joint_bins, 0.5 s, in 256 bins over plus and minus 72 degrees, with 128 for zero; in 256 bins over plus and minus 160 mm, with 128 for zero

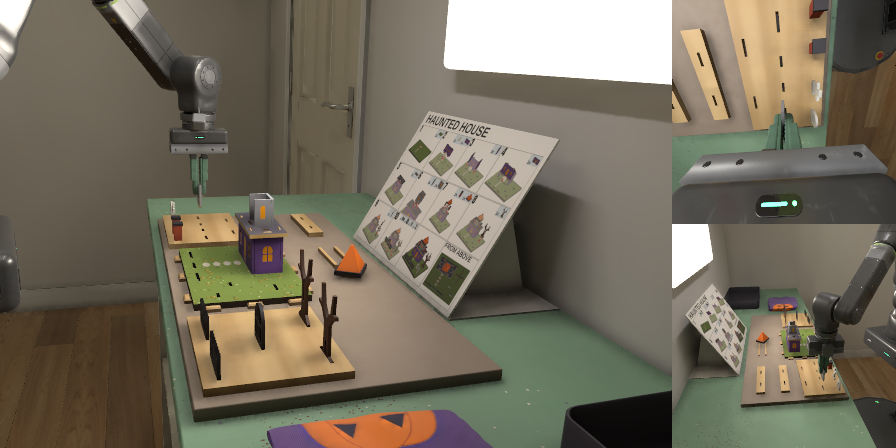R joints -27 43 92 0 45 127, 514 158 93, 0 0 -100, -99 17 0, 3. Torso joints 477. Base. Camera 165 -1072 366, 46 85 -26, 88 -47 4

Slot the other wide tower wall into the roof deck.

149 115 133 128 136 107 0 128 128 128 128
